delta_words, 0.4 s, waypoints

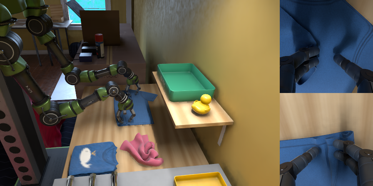R -69 750 921, 0 100 0, -100 0 -9, 25, tips 0 -22 146, 12 20 147, -12 21 147. L -35 750 1236, 3 100 1, 96 -3 27, 26, tips 0 22 146, 12 -21 147, -12 -21 146. Base. Camera 776, 1 51 86, 100 -2 0

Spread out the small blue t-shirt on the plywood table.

R right 40 up 16 away 5 tipaway 0 open 1t500500500i500500500m500500500 L right 46 up 15 away 4 cw 1 tipright 3 open 1t500500500i500500500m500500500 B500500500
